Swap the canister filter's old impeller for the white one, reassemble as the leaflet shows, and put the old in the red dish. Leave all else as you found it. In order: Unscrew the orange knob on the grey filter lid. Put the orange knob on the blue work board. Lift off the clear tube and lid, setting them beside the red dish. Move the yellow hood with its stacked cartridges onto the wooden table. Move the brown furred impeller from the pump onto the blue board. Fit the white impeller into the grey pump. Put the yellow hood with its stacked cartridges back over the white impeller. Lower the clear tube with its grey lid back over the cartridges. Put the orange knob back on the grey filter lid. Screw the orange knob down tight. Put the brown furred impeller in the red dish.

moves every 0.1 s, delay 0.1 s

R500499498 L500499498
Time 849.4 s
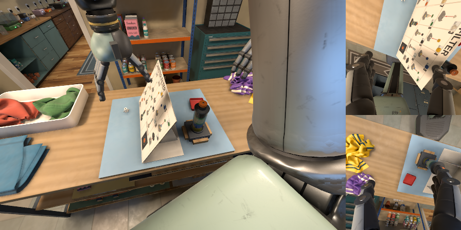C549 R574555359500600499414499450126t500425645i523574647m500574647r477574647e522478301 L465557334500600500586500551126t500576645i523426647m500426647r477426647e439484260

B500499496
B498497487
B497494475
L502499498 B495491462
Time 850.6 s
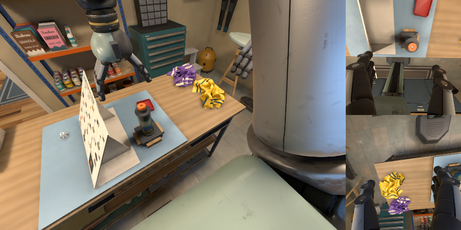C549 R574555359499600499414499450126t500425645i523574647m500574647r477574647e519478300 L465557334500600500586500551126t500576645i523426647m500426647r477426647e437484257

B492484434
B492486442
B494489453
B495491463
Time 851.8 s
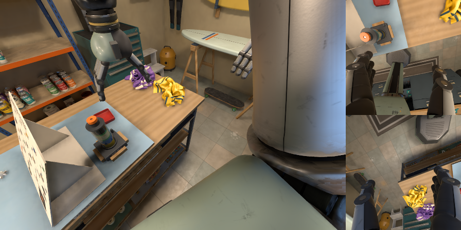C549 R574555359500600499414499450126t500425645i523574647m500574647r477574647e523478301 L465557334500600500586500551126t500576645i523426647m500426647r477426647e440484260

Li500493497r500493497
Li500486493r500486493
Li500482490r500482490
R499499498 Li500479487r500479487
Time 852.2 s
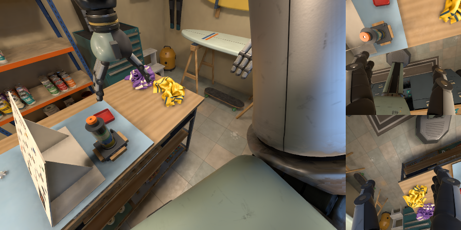C549 R574555359500600499414499450126t500425645i523574647m500574647r477574647e522478301 L465557334500600500586500551126t500576645i523417643m500426647r477417643e439484260

Li500485489r500485489
Li500490492r500490492
hold
hold
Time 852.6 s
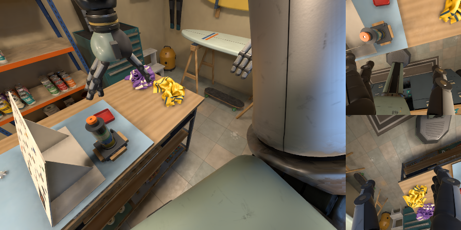C549 R574555359500600499414499450126t500425645i523574647m500574647r477574647e522478301 L465557334500600500586500551126t500576645i523399630m500426647r477399630e439484260

L494502497500504500500t500497500m500503500
L489505495500509500500t500494500m500506500
L480510492500518500500t500491500m500509500
L471514490500525500500t500490500m500510500
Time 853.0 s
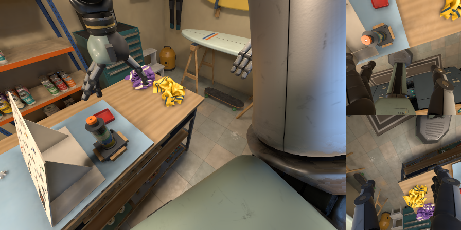C549 R574555359500600499414499450126t500425645i523574647m500574647r477574647e522478301 L462558333500600500591500542123t500571645i523398629m500431647r477398629e437484259

L465518488500530500500t500490500m500511500
L463519487500533500500t500492500m500511500
L463519487500534499500t500493500m500511500
L463519487501534499500t500494500m500511500
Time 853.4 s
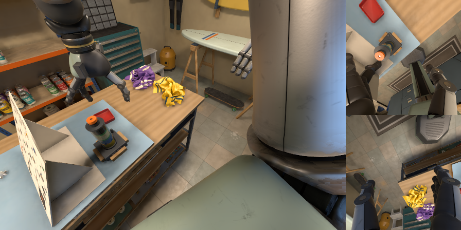C549 R574555359500600499414499450126t500425645i523574647m500574647r477574647e523478301 L447567329500600499600500497099t500561646i523398629m500444647r477398629e427483254

L464519487501534500500t500494499m500504500
L465518487500532500500t500493499m500504500
L472515489500525500500t500492500m500503500
L480510492500518500500t500499500i500500501m500508500r500500501
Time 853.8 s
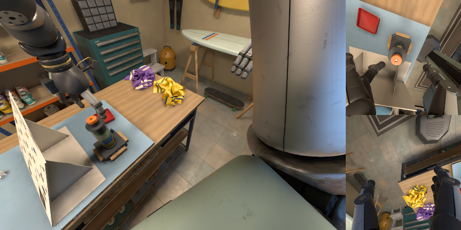C549 R574555359500600499414499450126t500425645i523574647m500574647r477574647e523478301 L432575324501600500587499451085t500554645i523398629m500451647r477398629e418482248

L487506495500512501500t500488500i500504504m500525497r500504504
L493503497500507501500t500501500i500501500m500499500r500501500
L497501498t500498499i500500499m500493500r500500499
L499500498501501500500t500498500i500497497m500490501r500497497
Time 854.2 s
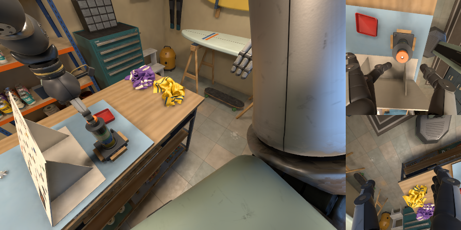C549 R574555359500600499414499450126t500425645i523574647m500574647r477574647e523478301 L427578322500600500578500437068t500548645i523400632m500463647r477400632e416482246

Lt500499500i500498498m500495500r500498498
hold
Lm500498500
hold
Li500497498r500497498
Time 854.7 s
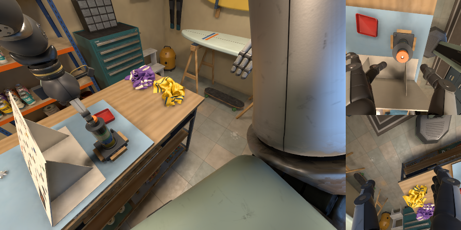C549 R574555359500600499414499450126t500425645i523574647m500574647r477574647e523478301 L427578322500600500578500437076t500548645i523402633m500455647r477402633e416482246

hold
Li500496496r500496496
Li500497497r500496497
L499499498
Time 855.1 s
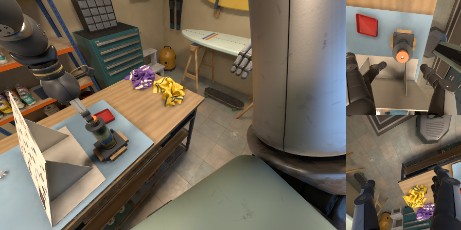C549 R574555359500600499414499450126t500425645i523574647m500574647r477574647e523478301 L427578322500600500578500437076t500548645i523400632m500454647r477400632e416482246

L499498497
Li500499499
L500499498
hold
hold
